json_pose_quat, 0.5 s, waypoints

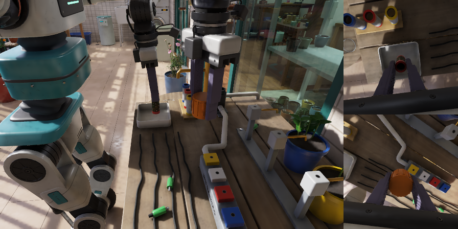R 469 -274 164, 0 0 -100, 38 -93 0, 49. L 362 -47 94, 9 0 -100, 0 -100 0, 26. Camera 361 -684 401, 7 85 -52, 100 -9 -1
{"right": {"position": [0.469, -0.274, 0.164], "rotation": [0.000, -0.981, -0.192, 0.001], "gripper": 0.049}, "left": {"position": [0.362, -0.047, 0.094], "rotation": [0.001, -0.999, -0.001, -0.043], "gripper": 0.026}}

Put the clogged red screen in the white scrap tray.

{"right": {"gripper": 0.038}, "left": {"position": [0.362, -0.047, 0.070], "gripper": 0.039}}
